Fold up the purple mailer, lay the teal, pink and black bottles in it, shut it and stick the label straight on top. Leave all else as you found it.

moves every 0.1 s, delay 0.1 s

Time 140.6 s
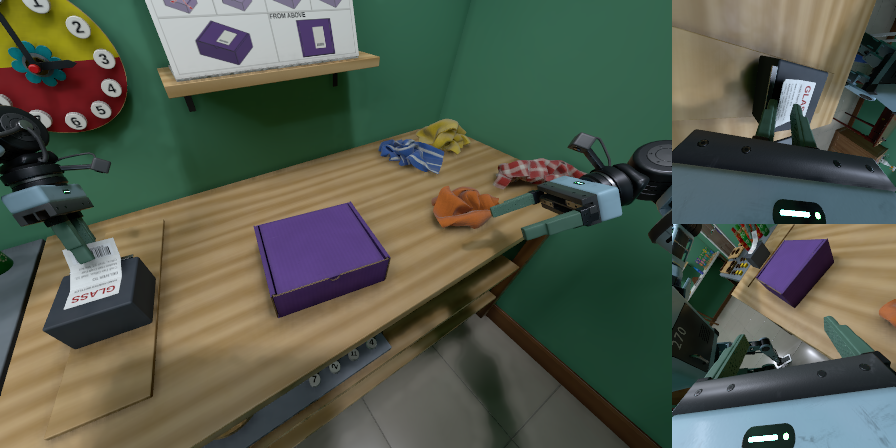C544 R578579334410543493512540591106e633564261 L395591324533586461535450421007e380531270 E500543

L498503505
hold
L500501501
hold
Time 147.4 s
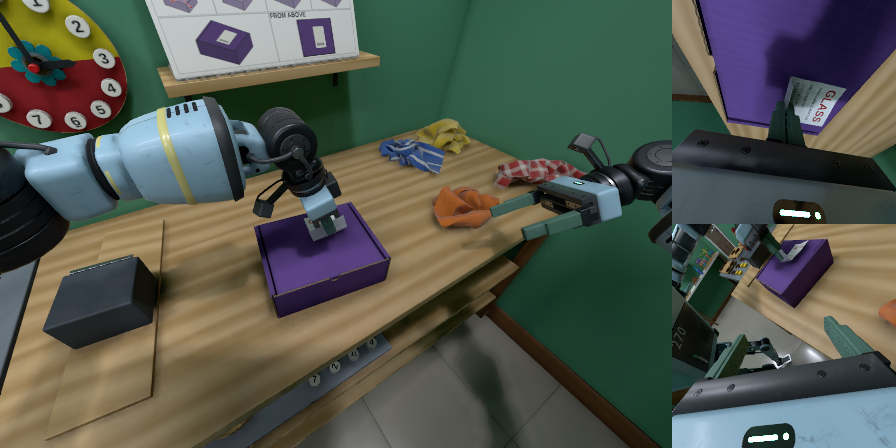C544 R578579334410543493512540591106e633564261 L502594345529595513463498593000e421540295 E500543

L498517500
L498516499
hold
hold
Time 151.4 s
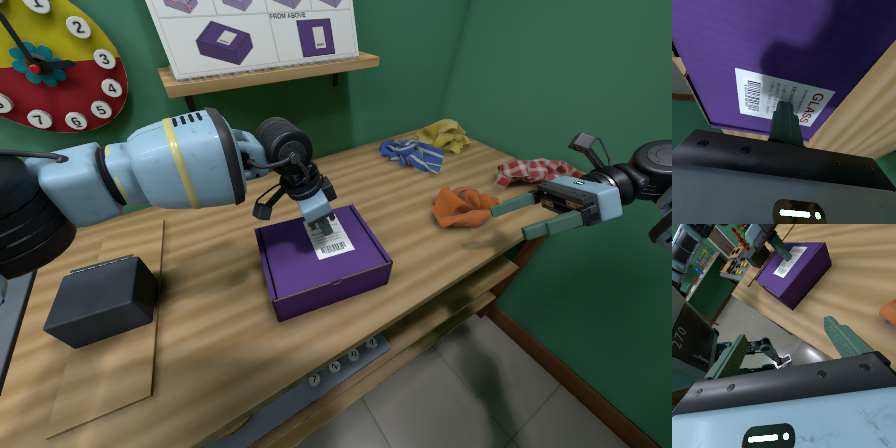C544 R578579334410543493512540591106e633564262 L500597348529595514463498593000e422541296 E500543

L500493499499500501533
L501491500
L501493500500500500540
L500498500500500500540
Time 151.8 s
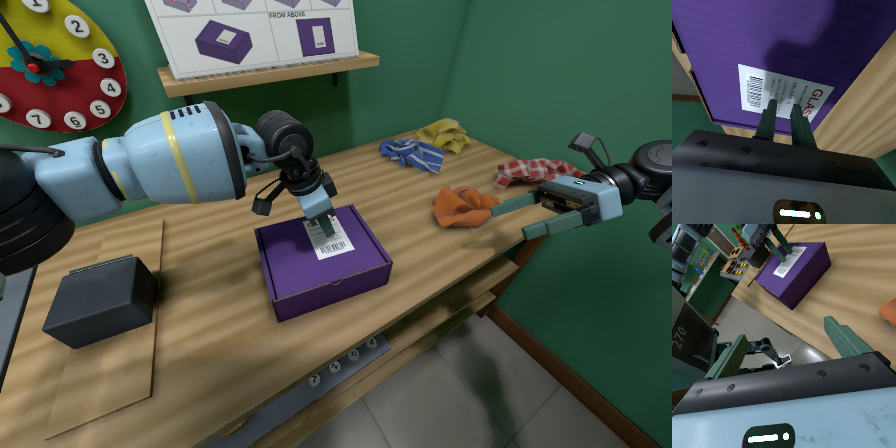C544 R578579334410543493512540591106e633564261 L500594348528595513463498593042e422540295 E500543

L499501500500500500531
L499506500
L500510500
L501510500
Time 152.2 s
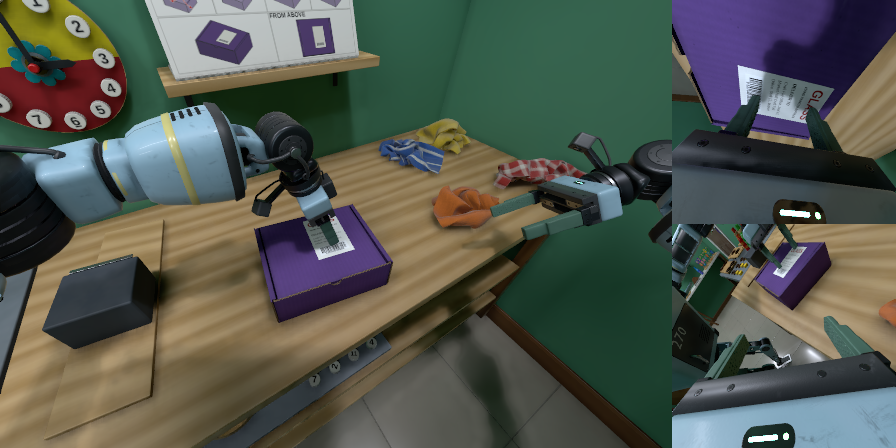C544 R578579334410543493512540591106e633564261 L500597348528595513463498593066e422541295 E500543

L500508500
L500507500500500500500
hold
hold
L498493499
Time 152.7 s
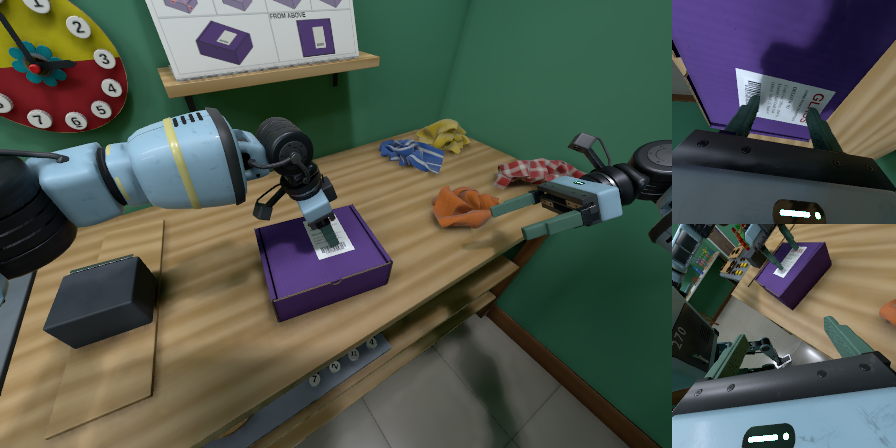C544 R578579334410543493512540591106e633564262 L500597348528595514463498593066e422541296 E500543

L492479496
L479470490
L465472482
L458476478
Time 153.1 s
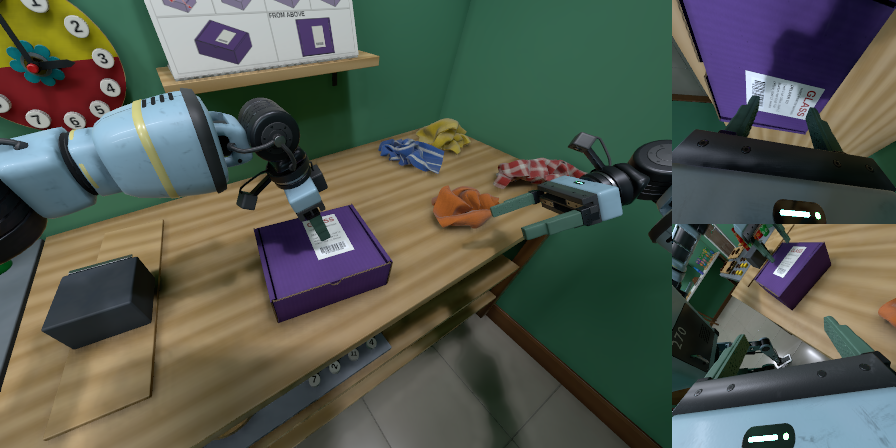C544 R578579334410543493512540591106e633564261 L489586342528595514463497593066e412536292 E500543

L456477478
L456478477
L457478477e460490474
L457478477e464490473
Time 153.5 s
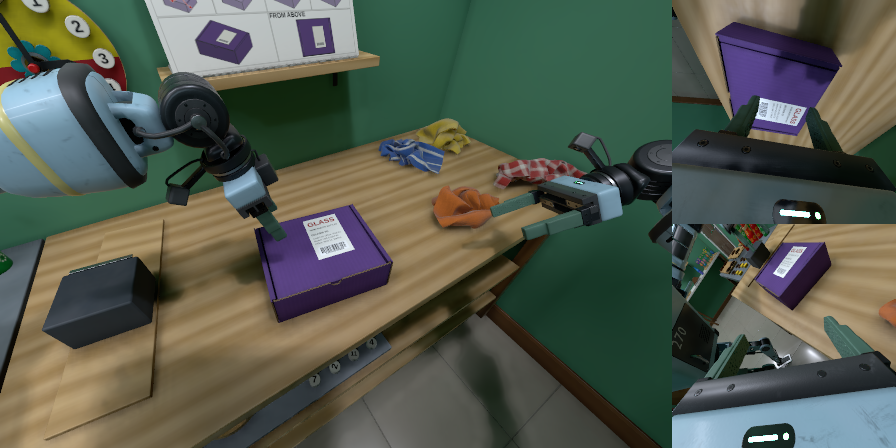C544 R578579334410543493512540591106e633564261 L473578334528595514463497593066e394532282 E500543

L458478478e465493471
L462482481499500500500e470497473
L470484485e477496477
L483492491
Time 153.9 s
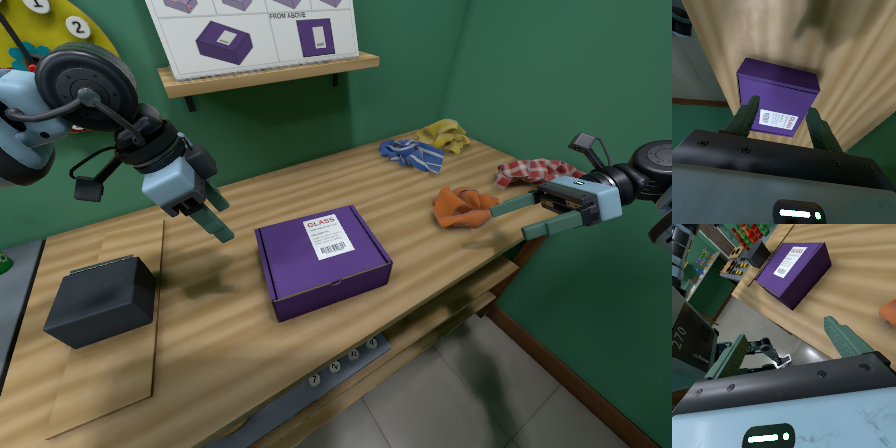C544 R578579334410543493512540591106e633564261 L456569325528595514463498593066e381530271 E500543

hold
hold
hold
hold
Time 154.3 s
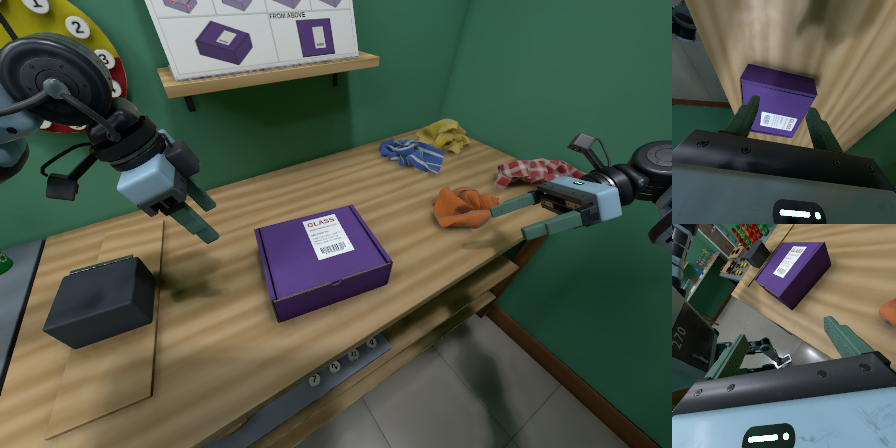C544 R578579334410543493512540591106e633564261 L455569325528595513463498593066e380530270 E500543

L499500500
hold
L500500500
hold
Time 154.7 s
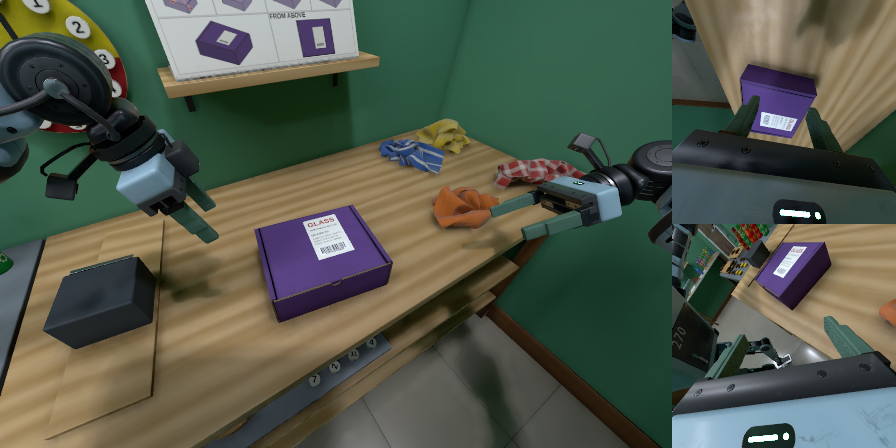C544 R578579334410543493512540591106e633564261 L455569325528595513463498593066e380530270 E500543

hold
hold
hold
hold
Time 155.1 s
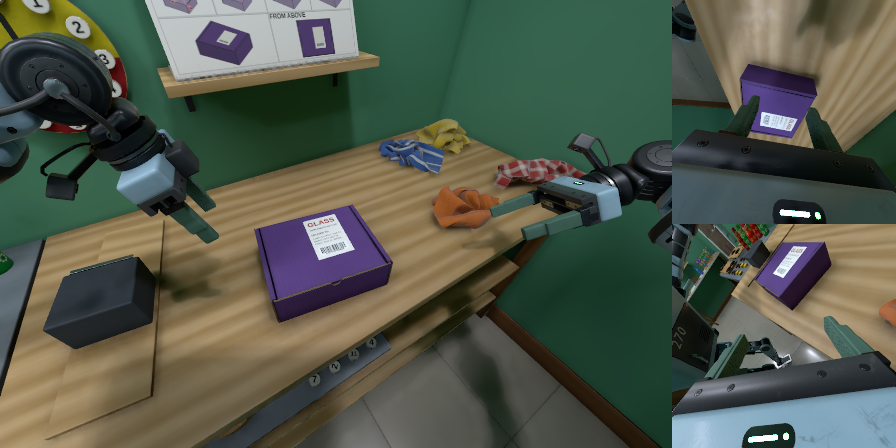C544 R578579334410543493512540591106e633564261 L455569325528595513463498593066e380530270 E500543

done
